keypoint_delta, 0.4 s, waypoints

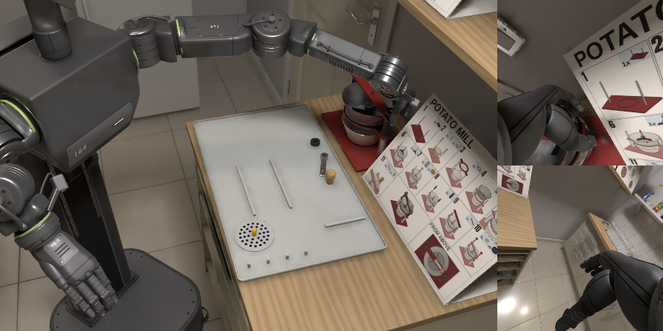R -253 694 428, 0 100 0, 84 0 -54, 81, tips 13 -10 103, 18 89 104, 3 90 105, -11 90 102, -24 88 86. L 401 827 1019, 0 100 0, -69 0 -72, 42, tips 12 -12 105, 18 -66 105, 3 -66 105, -11 -68 102, -23 -69 92. Base. Camera 1012, 0 70 71, 100 0 0

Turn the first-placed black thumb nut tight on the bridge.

R499499502500501499500500499 L484499542501501500501500500t500499500i500500500m500500500r500501500l500500500 B500500500
